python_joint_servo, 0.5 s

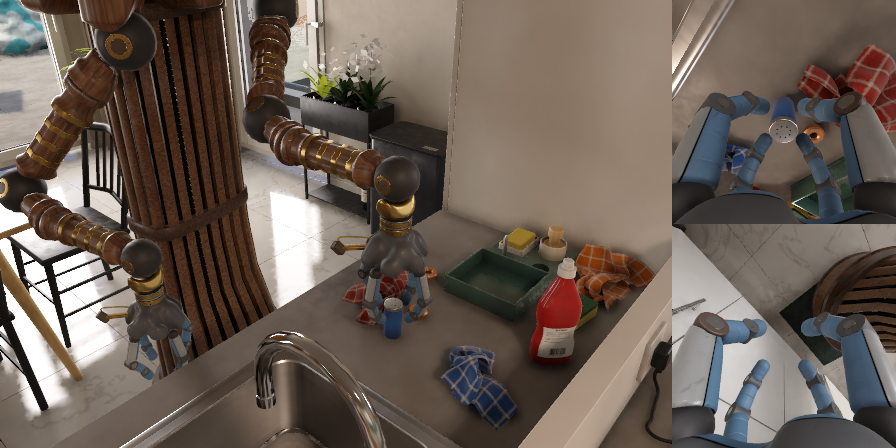R joints -40 -47 43 125 29 -87 -84, 278 -436 779, 0 0 -100, 0 100 0, 70, tips 0 -45 179, 45 0 179, 0 45 179, -45 0 179. L joints -58 65 68 55 -57 -92 3, 738 -186 981, 0 0 -100, -100 10 0, 58, tips 0 38 179, 39 0 179, 0 -39 179, -39 0 179. Torso joints 472. Base. Camera 1223 -991 1686, -54 69 -48, 80 60 -3
right.servo_j([-0.703, -0.814, 0.743, 2.175, 0.513, -1.520, -1.458])
right.gripper.move(0.070)
right.move_thumb(0.000, -0.045, 0.179)
right.move_index(0.045, 0.000, 0.179)
right.move_middle(0.000, 0.045, 0.179)
right.move_ring(-0.045, 0.000, 0.179)
left.servo_j([-1.009, 1.136, 1.192, 0.957, -1.001, -1.602, 0.047])
left.gripper.move(0.058)
left.move_thumb(0.000, 0.038, 0.179)
left.move_index(0.039, 0.000, 0.179)
left.move_middle(0.000, -0.039, 0.179)
left.move_ring(-0.039, 0.000, 0.179)
torso.move(0.472)
base.move(0.000, 0.000, 0.000)

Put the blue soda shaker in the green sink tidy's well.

left.servo_j([-1.011, 1.133, 1.193, 0.959, -0.998, -1.599, 0.046])
left.gripper.move(0.046)
left.move_thumb(0.000, 0.032, 0.179)
left.move_index(0.034, 0.000, 0.179)
left.move_middle(0.000, -0.034, 0.179)
left.move_ring(-0.034, 0.000, 0.179)
